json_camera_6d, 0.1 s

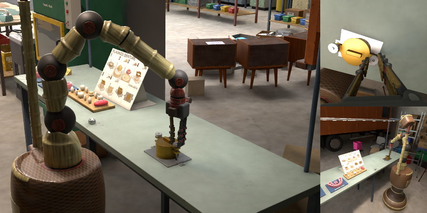R 72 148 1979, -1 94 35, 81 21 -54, 29. Base. Camera 1786, 0 -94 -35
{"arm": {"position": [0.072, 0.148, 1.979], "rotation": [0.582, -0.280, 0.764, 0.813, 0.208, -0.543], "gripper": 0.029}, "base": [0.000, 0.000, 0.000]}

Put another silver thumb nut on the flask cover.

{"arm": {"position": [0.072, 0.151, 1.980], "rotation": [0.899, -0.143, 0.413, 0.437, 0.312, -0.843], "gripper": 0.039}, "base": [0.000, 0.000, 0.000]}
